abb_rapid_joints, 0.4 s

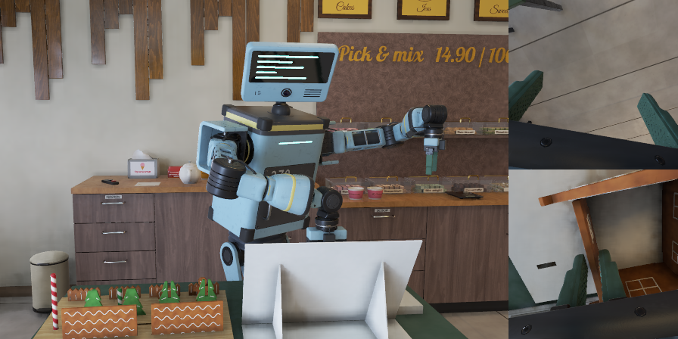R joints 93 41 -99 108 -102 77 -76, 424 -178 904, 0 1 -100, 58 82 0, 16. L joints 110 72 -78 102 97 -108 52, 415 431 1151, 0 -1 -100, -35 94 0, 110. Torso joints 495. Base. Camera 1323 -1241 1367, -75 65 -12, 66 76 0
T_ROB_R: MoveAbsJ [92.9,40.8,-99.0,107.7,-102.0,77.4,-75.9], vmax, fine, tool0;
T_ROB_R: g_MoveTo 15.6;
T_ROB_L: MoveAbsJ [110.4,72.0,-77.8,102.3,97.0,-108.2,52.3], vmax, fine, tool0;
T_ROB_L: g_MoveTo 110.0;
Set_torso [494.9];
Set_base [0.0,0.0,0.0];

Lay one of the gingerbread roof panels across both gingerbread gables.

T_ROB_R: MoveAbsJ [98.2,47.2,-95.2,113.0,-96.3,83.0,-74.6], vmax, fine, tool0;
T_ROB_L: MoveAbsJ [110.4,72.0,-77.8,102.3,97.1,-108.2,52.4], vmax, fine, tool0;
Set_base [-0.1,-0.1,0.0];
